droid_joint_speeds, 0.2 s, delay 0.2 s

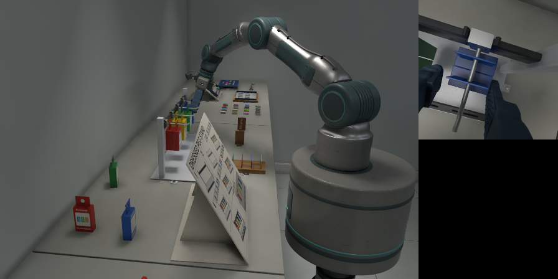R joints 44 61 52 17 57 119, 639 -501 156, 30 5 -95, 15 -99 0, 63. Torso joints 220. Base. Camera 127 1090 611, 25 -90 -34, -96 -27 1

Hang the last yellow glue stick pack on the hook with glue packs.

[-0.02, -0.34, 0.21, -0.02, 0.12, 0.06, 0.30, 0.000, 0.000, 0.000, 0.00]
